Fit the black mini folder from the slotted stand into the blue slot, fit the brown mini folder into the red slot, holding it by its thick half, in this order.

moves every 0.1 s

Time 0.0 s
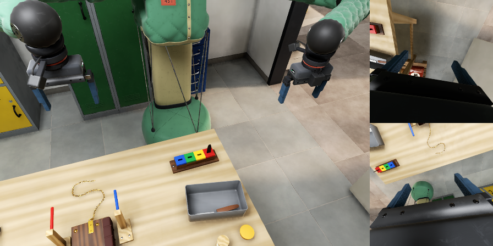C548 R426611370500600500402500480110e336572459 L590637402500600500598500520110e662596506

R501498502 L500499501500500500460
L494501500500496499460
L485504498501489497460
R500499501 L472509494501481494460
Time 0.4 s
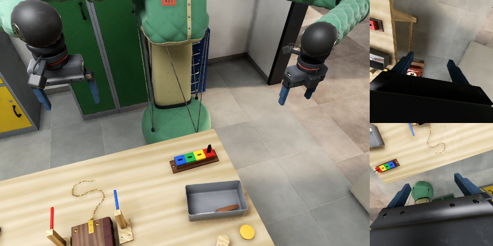C548 R426611371500600500402500480110e336572459 L586638401503600501595497531074e660596503

L462513491501474491460
L454516489500469489460e464500454
L450516488498466489480e459498452
L451515489497466488500
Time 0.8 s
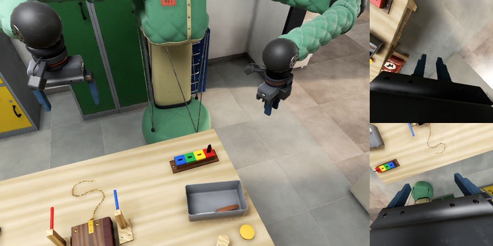C548 R426611370500600500402500480110e336572459 L567645396517598505570484569026e647595487

L452516490496467488500e452492454
L451516489495467488500e448483455
L451515489493467487500e442475456
L451515489492467487500e440479459
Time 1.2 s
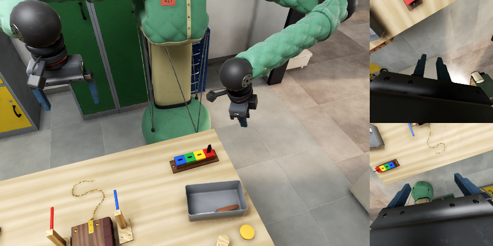C548 R426611370500600500402500480110e336572459 L546653391532594510527481595026e628588470

L450516489491467486500e433481460
L453515489490469486500e432485464
L455514490489472487500e430484468
L466516493491478490500e444496476
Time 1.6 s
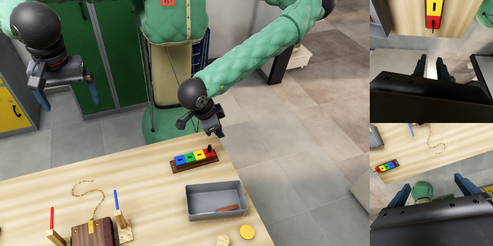C548 R426611370500600500402500480110e336572459 L526660386545588514481494598026e601579456

L477518495493485493500e460508483
L489519498496492496500e476516489
L496513500498497499500e486514493
R502498501 L500506501
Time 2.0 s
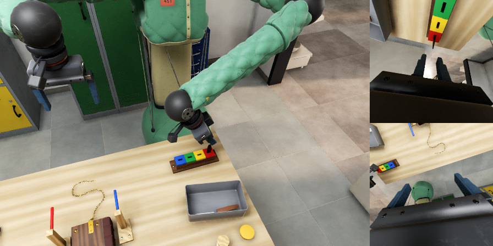C548 R426611370500600500402500480110e336572459 L522667385548587515471500596026e592580452

hold
hold
L499499501
R500498502 L500499501
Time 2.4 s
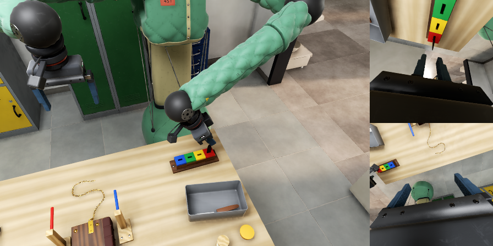C548 R426611370500600500402500480110e336572459 L521667385548587515471500596026e591581451

hold
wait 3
R501498501
hold
L501497502
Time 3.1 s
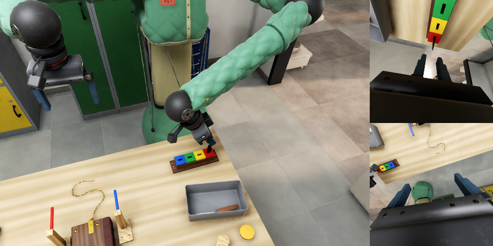C548 R426611370500600500402500480110e336572459 L521667385548587515471500596026e591581452

hold
hold
hold
L501507502
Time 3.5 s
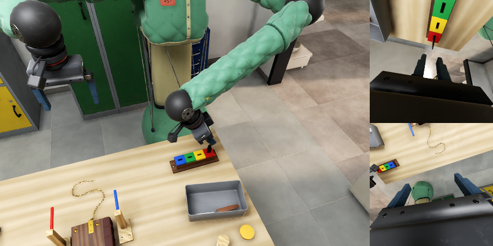C548 R426611370500600500402500480110e336572459 L521667385548587515471500596026e592581452

L501517502
L501524501
L501524501
L501521501e488516494
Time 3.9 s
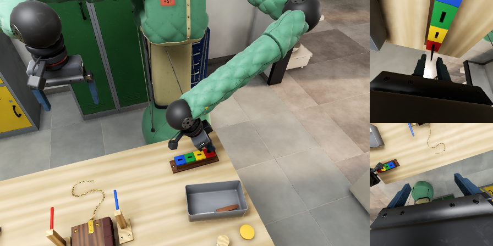C548 R426611370500600500402500480110e336572459 L522677385548587515471500596026e591586451

L501516502e489512495
L501509501e492513496
L501507502e492512496
Le493509497
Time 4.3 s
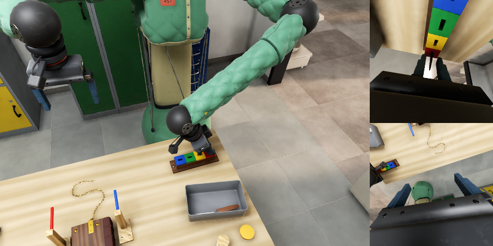C548 R426611370500600500402500480110e336572459 L522682385548587515471500596026e590589450

hold
L501498501500500500474
hold
hold
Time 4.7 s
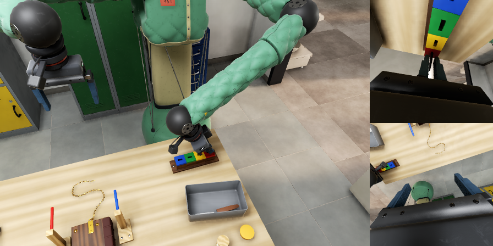C548 R426611370500600500402500480110e336572459 L522682385548587515471500596005e590589450

L501499501
hold
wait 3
L501494501
L501489501
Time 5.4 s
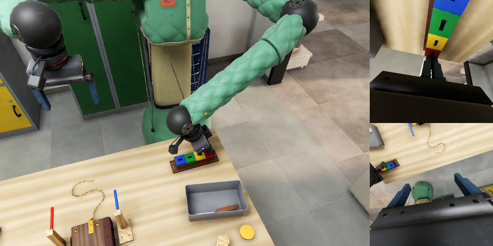C548 R426611370500600500402500480110e336572459 L522682385548587515471500596004e590589450

L501485501
L500485502
L500485501
L500485501
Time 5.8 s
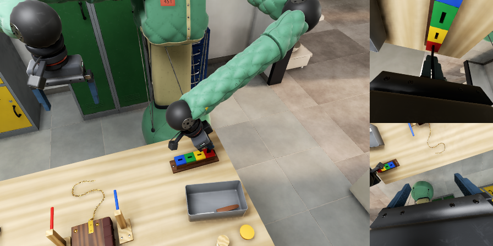C548 R426611370500600500402500480110e336572459 L522676385548587515471500596004e591586451

L498484501
L493484499
L480489495e473502491
L467494491e460507487
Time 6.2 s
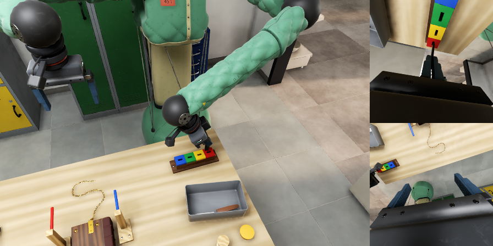C548 R426611370500600500402500480110e336572459 L518671384548587515471500596004e588584450

L458498489e453512486
L457500489499501500500e450514486
L465501491e458513490
L474502494e465514492
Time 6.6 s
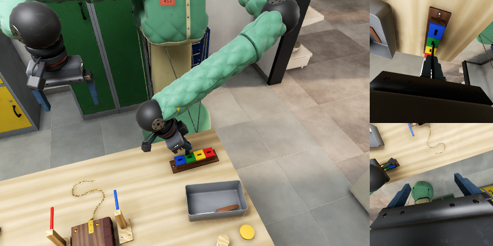C548 R425611370500600500402500480110e336572459 L501671379548586514471500596004e571586446

L485504497e474514494
L493505499
L498503500500500500500
hold
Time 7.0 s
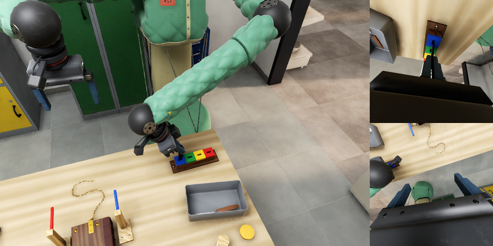C548 R426611370500600500402500480110e336572459 L496673378548586514471500596004e567588445

R501498501
hold
hold
hold
R501498502
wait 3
L500499500
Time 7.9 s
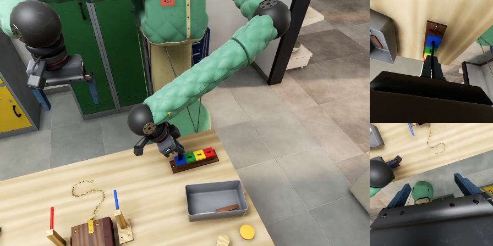C548 R426611370500600500402500480110e336572459 L496673378548586514471500596004e566588445

L500499499501501500500
L500500499
L501500500501501500500
L501500500
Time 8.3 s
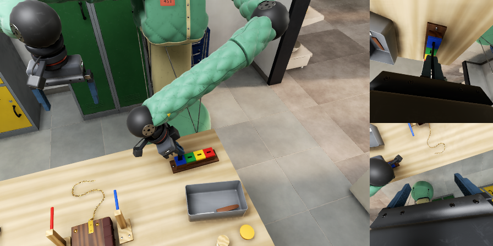C548 R426611370500600500402500480110e336572459 L496674377549586515473499596004e565589444

L501500501
L501501501
L501501502
L501501502
